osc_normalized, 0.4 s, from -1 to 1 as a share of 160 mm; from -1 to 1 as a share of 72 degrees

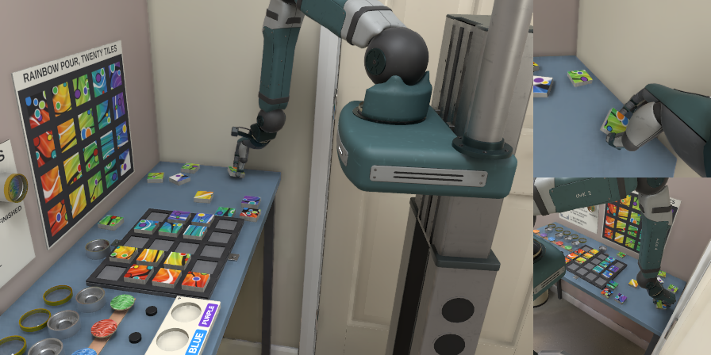R 417 -403 23, 29 9 -95, 28 -96 0, 25, tips 16 19 124, 16 74 125, 6 45 63. Base. Camera 227 899 593, 7 -91 -41, -100 -9 2

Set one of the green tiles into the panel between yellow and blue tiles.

[0.049, 0.165, 0.253, -0.008, 0.119, 0.171, 0.79, 0.000, 0.000, 0.000, 0.000, 0.000, 0.000, 0.000, 0.000, 0.000, 0.000, 0.000, 0.000]
